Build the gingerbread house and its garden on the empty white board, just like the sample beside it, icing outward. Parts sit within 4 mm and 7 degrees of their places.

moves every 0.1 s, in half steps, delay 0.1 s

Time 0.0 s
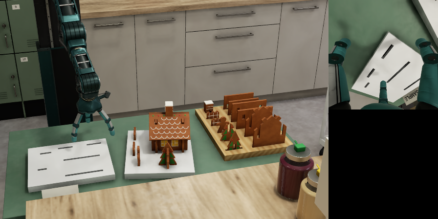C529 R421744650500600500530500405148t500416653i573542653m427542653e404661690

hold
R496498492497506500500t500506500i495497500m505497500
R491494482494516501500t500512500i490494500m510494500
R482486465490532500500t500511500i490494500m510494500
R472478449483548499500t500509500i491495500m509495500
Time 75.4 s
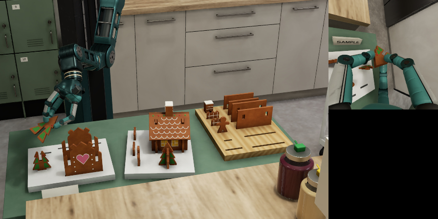C529 R393703598447562442415462537019t500470652i509505653m489506652e428686696

Ri490495495m509498496 B500499485
R504500499i490495495m509498496 B504499496
Ri490495495m509498496 B515499501
R504500499i490495495m509498496 B530499502
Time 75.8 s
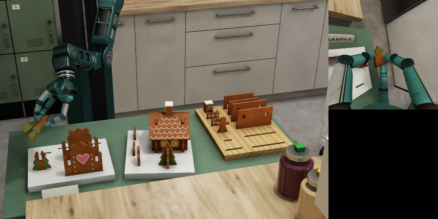C529 R389703598445562444417462540019t500470652i509505653m489506652e429686694

Ri490495495m509498496 B538500506
Ri490495494m509498496 B534500509
Ri490495494m509498496 B519500508
Ri490495494m509498496
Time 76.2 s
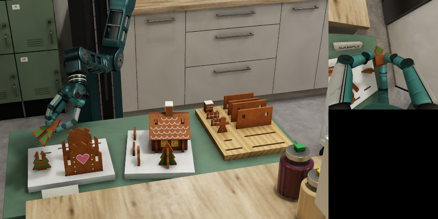C529 R403703589444562444417461540019t500470652i509505653m489506652e440686687

Ri491495495m509498496
Rm509498496
Rm509498496
Rm509498496
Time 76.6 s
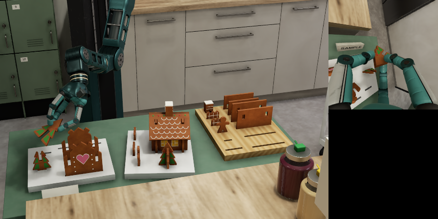C529 R401703592446562443416462539019t500470652i509505653m489506652e440686688

Rm509498496
Rm509498496
Rm509498496
Rm509498496
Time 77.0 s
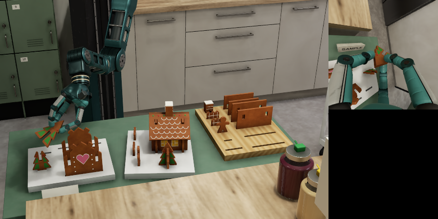C529 R402703590445562444416462539019t500470652i509505653m489506652e440686688

Ri490496495m509498496
R500500500500502498500i490496495m509498496
R494502501500508490500i490496495m509498496
R483504507500516480500i490496495m509498496
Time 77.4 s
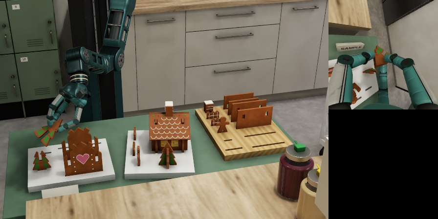C529 R401703591446563445416464541019t500470652i509505653m489506652e439685687

R468506516502524465500i490496495m509498496
R458506524502532455500i490496495m509498496
R450506527502538447500i490496495m509498496
R450510529502542443500i490496495m509498496
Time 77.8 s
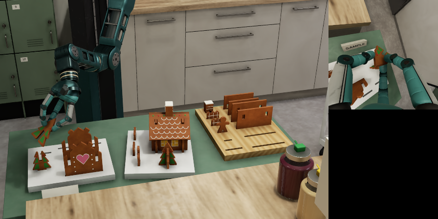C529 R393705596456578456420488559019t500470652i509505653m489506652e433683686

R451510531504544442500i490496495m509498496
R454514535504544442500i490496495m509498496
R456522535504544442500i490496495m509498496
R459532534504544444500i490496495m509498496
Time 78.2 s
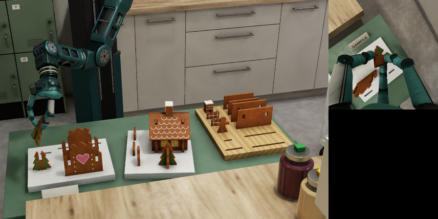C529 R386708602477592467439513578019t500470652i509505653m489506652e425679685

R469544528505542450500i490496495m509498496
R479550520505536460500i490496495m509498496
R492548512503526473500i490496495m509498496
R497536507501518484500i490496495m509498496
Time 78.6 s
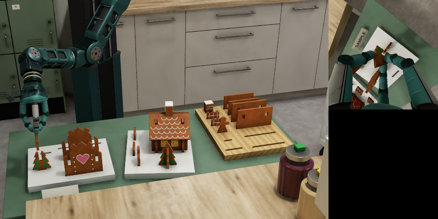C529 R380718607502596474471526592019t500470652i509505653m489506652e418677688

Ri490496495m509498496
Ri490496495m509498496
R500500500i490496495m509498496
Ri490496495m509498496
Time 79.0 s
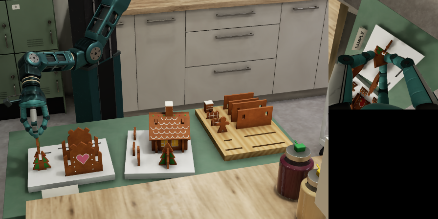C529 R380720608504596474476526593019t500470652i509505653m489506652e418677688

Ri490496495m509498496
R502500500i490496495m509498496
R502504500500500502500i490496495m509498496
R502508500501498504500i490496495m509498496
R502508500i490496495m509498496
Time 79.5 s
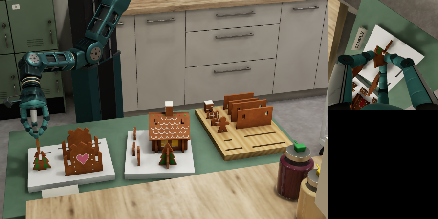C529 R380721607503596474476526593019t500470652i509505653m489506652e418677688

R502510500i490496495m509498496
R500514500i490496495m509498496
R500520500i490496495m509498496
R500526500i490496495m509498496
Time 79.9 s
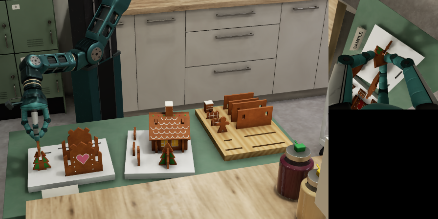C529 R381724607502597474475525593019t500470652i509505653m489506652e418678688

R500530500i490496495m509498496
R500528500i490496495m509498496
R500522500i490496495m509498496
R500518500i490496495m509498496
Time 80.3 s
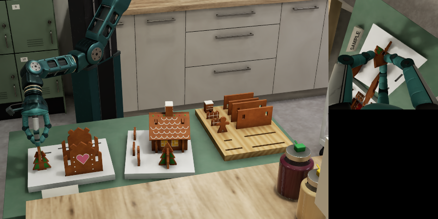C529 R381729607502597474475526593019t500470652i509505653m489506652e418678688

R500516500i490496495m509498496
R500514500i490496495m509498496
R500510500i490496495m509498496
R500506500i490496495m509498496
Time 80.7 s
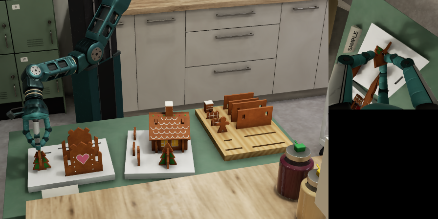C529 R380733607502597474475526593019t500470652i509505653m489506652e418678688

Ri490496495m509498496
Ri490496495m510498496
Ri490496495m510498496
R500504502i490496495m510498496
